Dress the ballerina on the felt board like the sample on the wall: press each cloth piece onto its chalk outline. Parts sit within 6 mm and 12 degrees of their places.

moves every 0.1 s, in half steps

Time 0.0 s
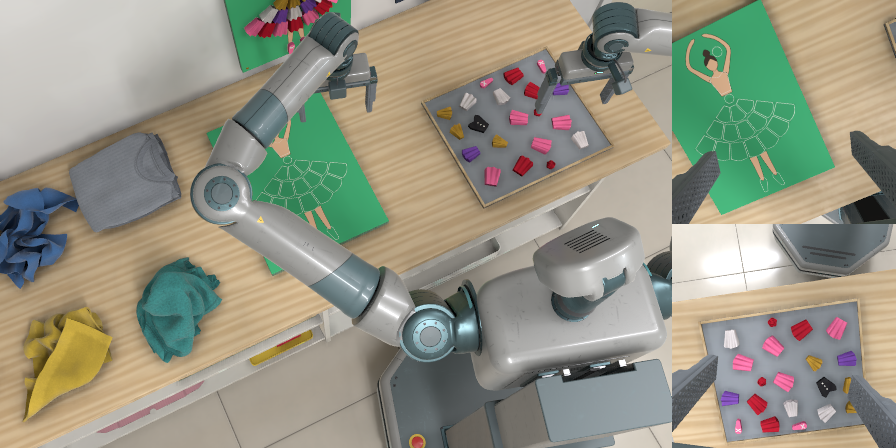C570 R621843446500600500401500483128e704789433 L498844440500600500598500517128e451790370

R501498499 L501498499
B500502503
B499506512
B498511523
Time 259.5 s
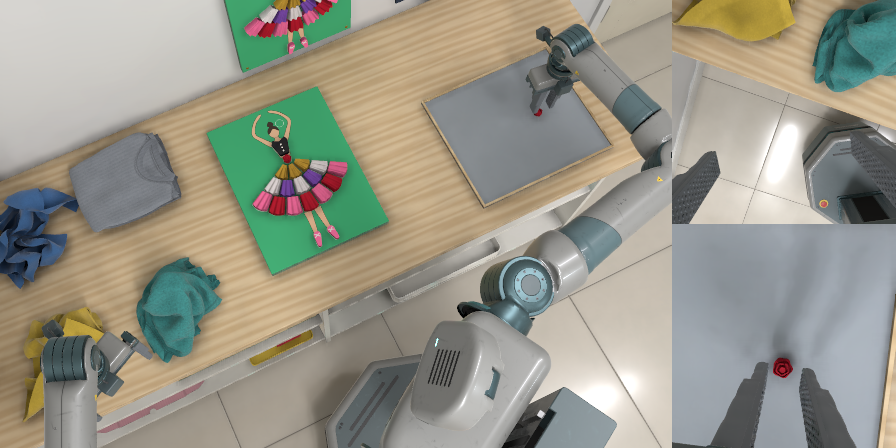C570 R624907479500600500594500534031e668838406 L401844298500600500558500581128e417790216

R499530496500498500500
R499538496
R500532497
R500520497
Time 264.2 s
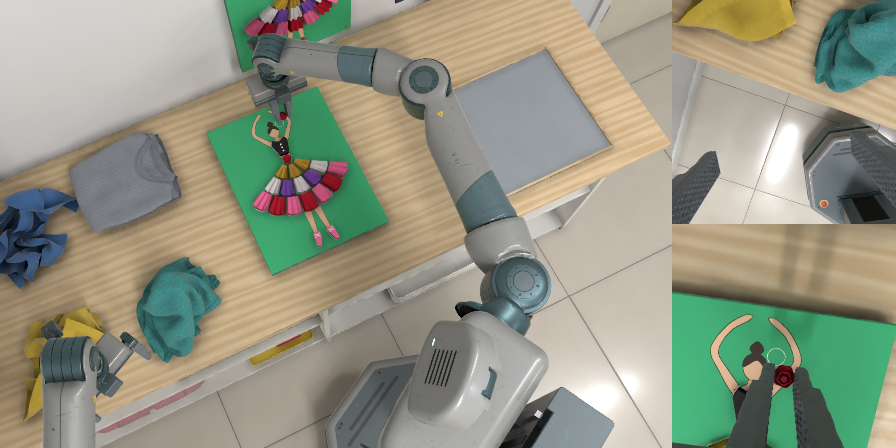C570 R464903469501600499590499544019e543823441 L401844298500600500558500581128e417790215

hold
hold
hold
hold
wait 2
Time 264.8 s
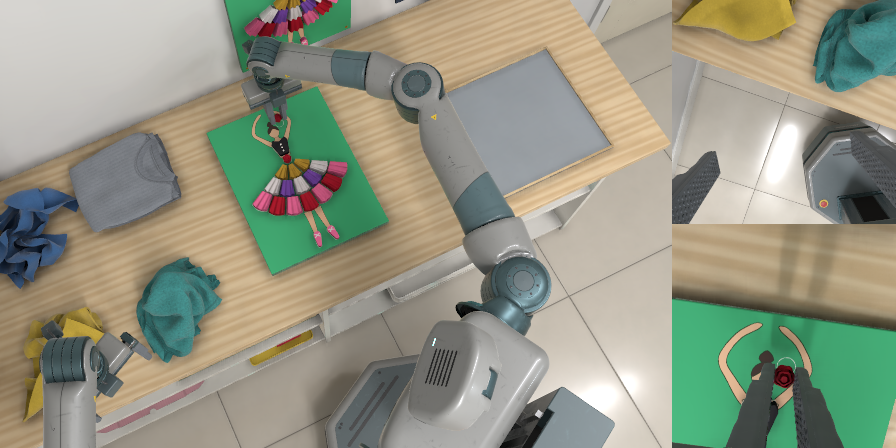C570 R462904469500600500590500544019e541824440 L401844298500600500558500581128e417790215

R504498499
R506498500
hold
hold
hold
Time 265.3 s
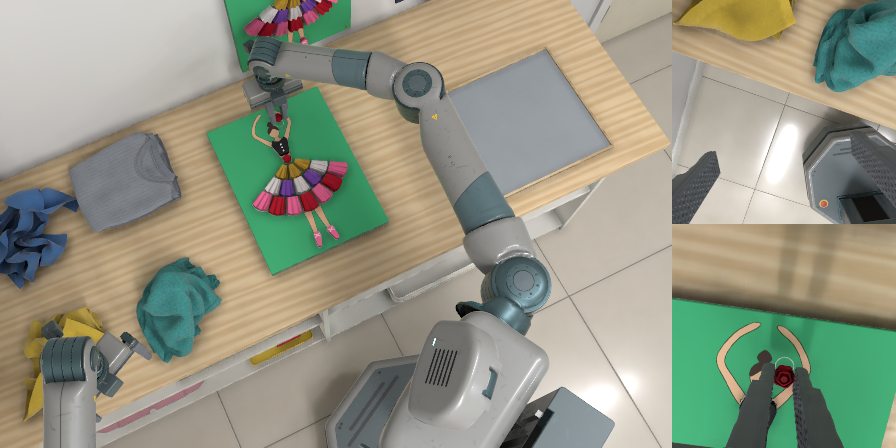C570 R462904469500600500590500544019e541824440 L401844298500600500558500581128e417790215

R503508500
R503518500
R503528500
R501528499
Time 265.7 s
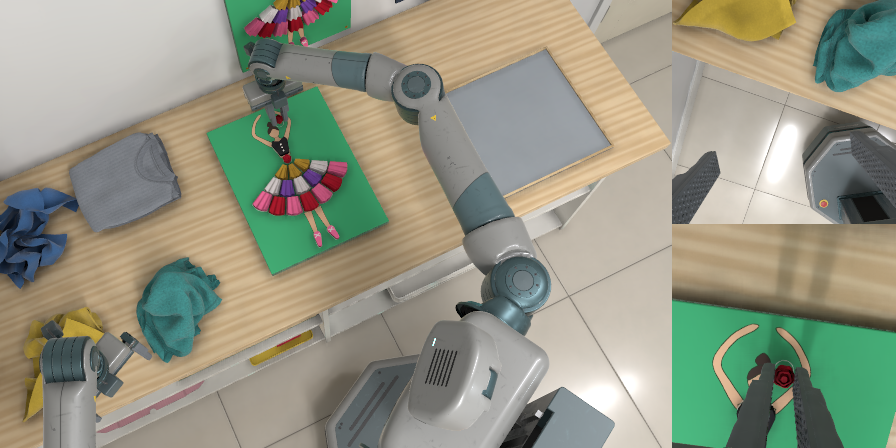C570 R462908469501600500590500544019e541826440 L401844298500600500558500581128e417790215

R501524499
R501516499
hold
hold
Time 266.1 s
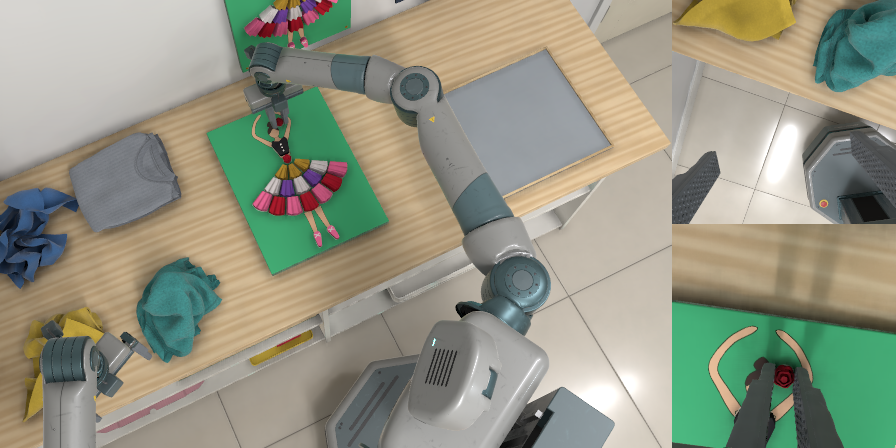C570 R462910469500600500590500544019e541827440 L401844298500600500558500581128e417790215

hold
R503498500500500500510
R503498500500500500506
hold
R501498499
R501490499
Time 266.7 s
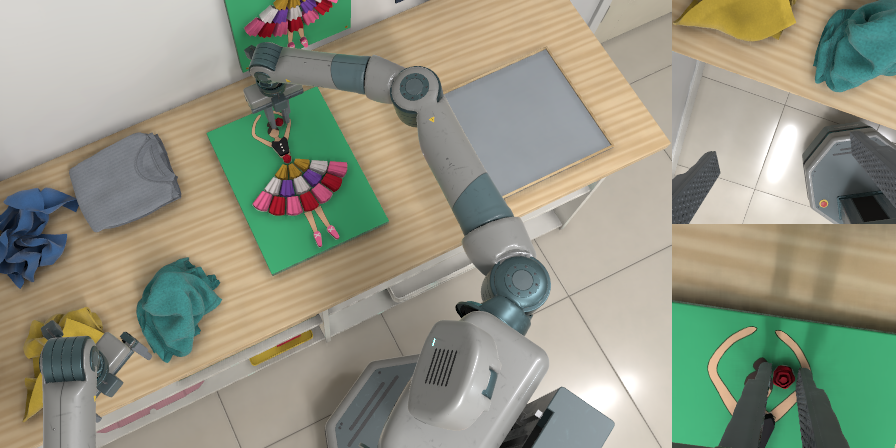C570 R462910469501600500590500544025e541828440 L401844298500600500558500581128e417790215

R501478499
R501472499
R501476499
R503488497500500500489
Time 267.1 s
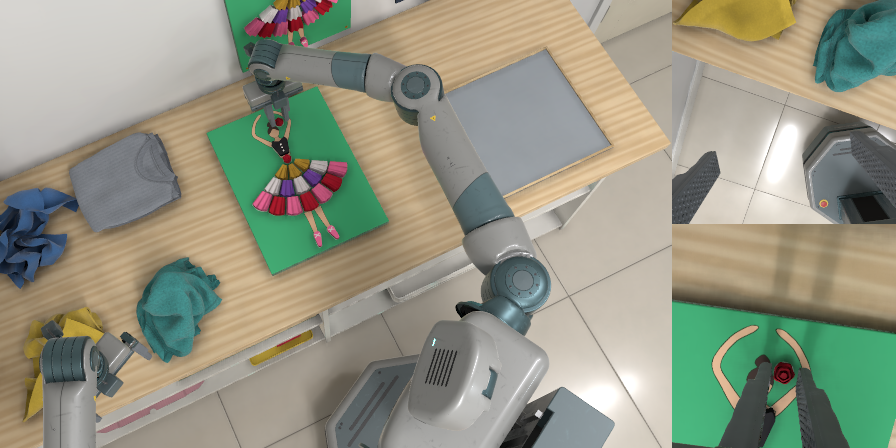C570 R462907469500600500590500544025e541826440 L401844298500600500558500581128e417790215

hold
hold
hold
R503498500500500500493
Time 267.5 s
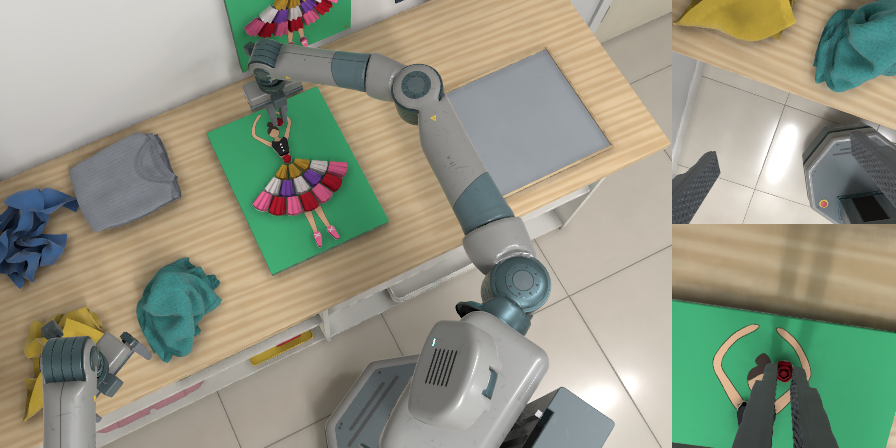C570 R462907469501600500590500544014e541826440 L401844298500600500558500581128e417790215

hold
hold
hold
R503502497
R503510497
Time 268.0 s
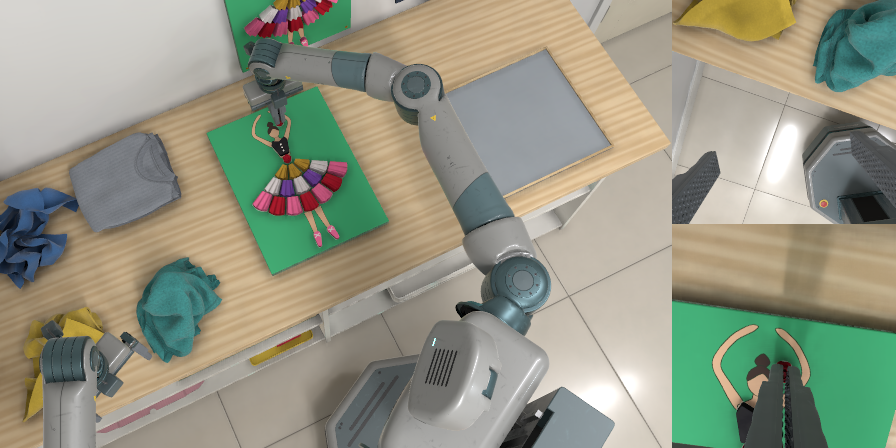C570 R462907469501600500590500544004e541826440 L401844298500600500558500581128e417790215

R503514497
hold
R501506499
hold
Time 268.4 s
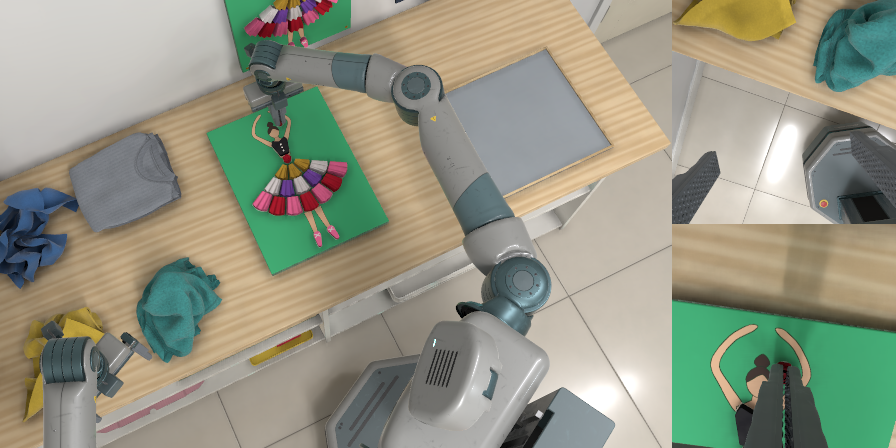C570 R462908469501600500590500544004e541827440 L401844298500600500558500581128e417790215

hold
R501488499
R501468499
R501444499
R503420497501500501540e501458499
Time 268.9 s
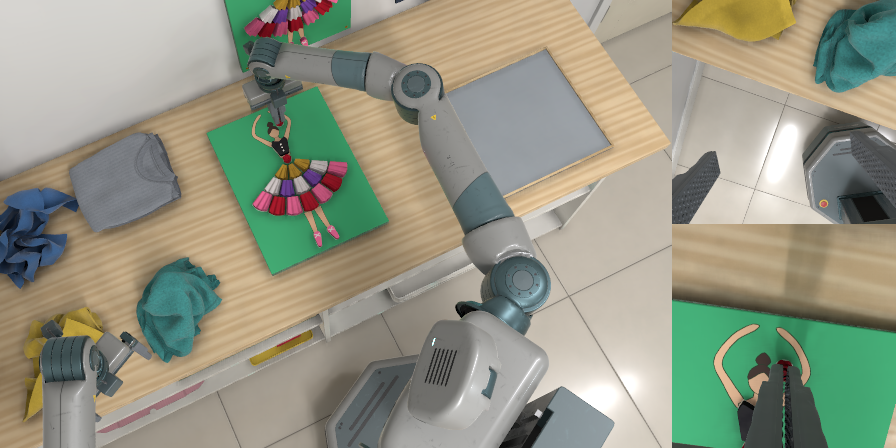C570 R462905469501600500590499544004e541825440 L401844298500600500558500581128e417790215

R503400492501500501540e503446497
R504384484500500500540
R506368477500500500540
R507358470500500500540
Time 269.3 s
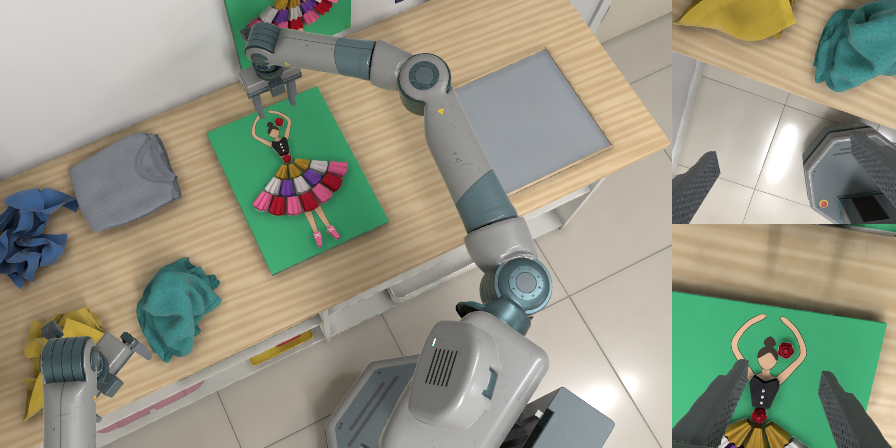C570 R462887467500600500590500544083e543815440 L401844298500600500558500581128e417790215

R507352462500500500540
R508352455499500499533
R508352452
R508356449
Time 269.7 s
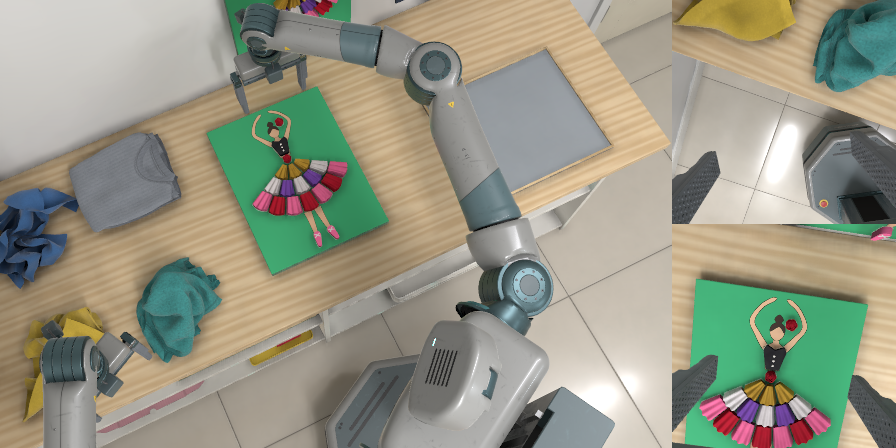C570 R463863461500600500590500544128e546803439 L401844298500600500558500581128e417790215

R508364452
R508376455500500500500
R508398463e491446477
R506424472
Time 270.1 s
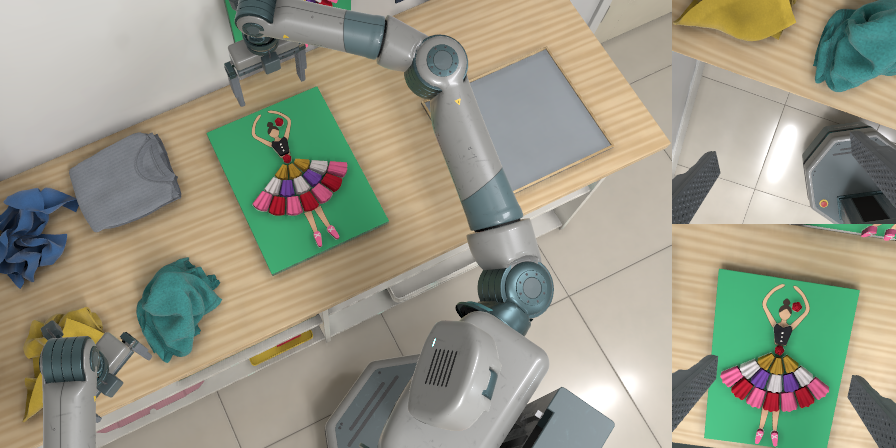C570 R464842453500600500590500544128e546792436 L401844298500600500558500581128e417790215

R506454483
hold
hold
hold
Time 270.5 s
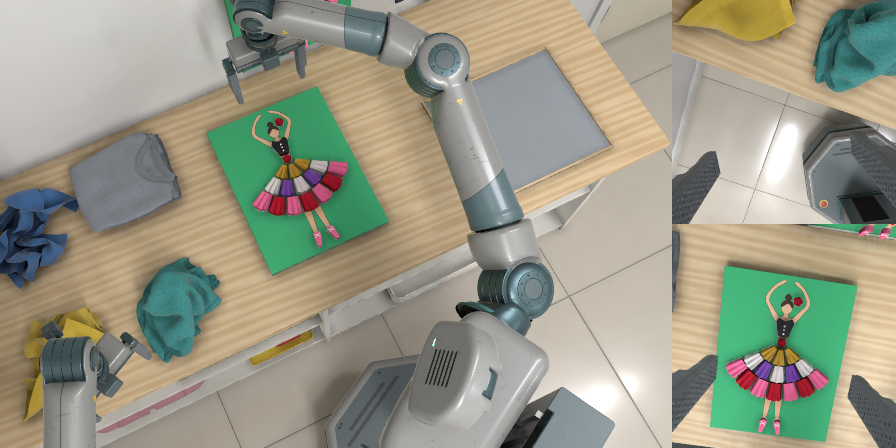C570 R464837451500600500590500544128e546789434 L401844298500600500558500581128e417790215

hold
hold
hold
hold
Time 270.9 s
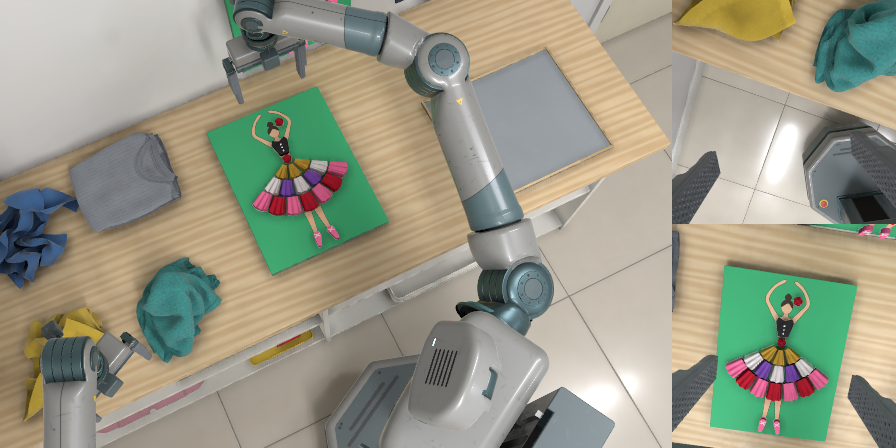C570 R464837451500600500590500544128e546789434 L401844298500600500558500581128e417790215

hold
hold
hold
hold
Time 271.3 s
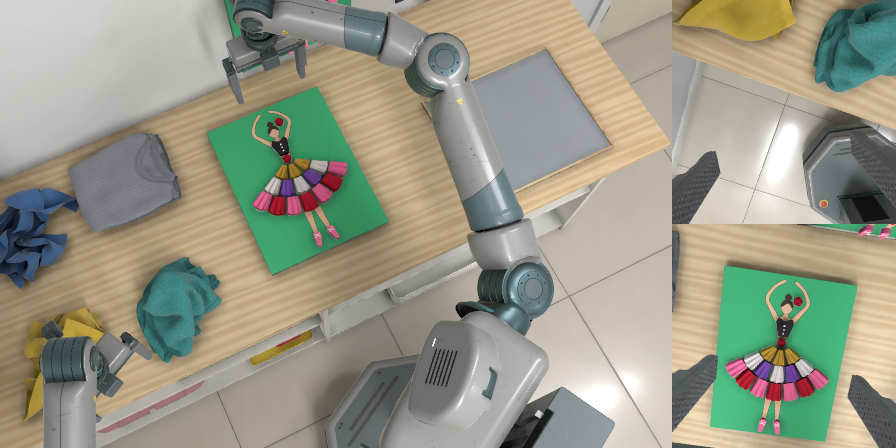C570 R464837452500600500590500544128e546789434 L401844298500600500558500581128e417790215

done
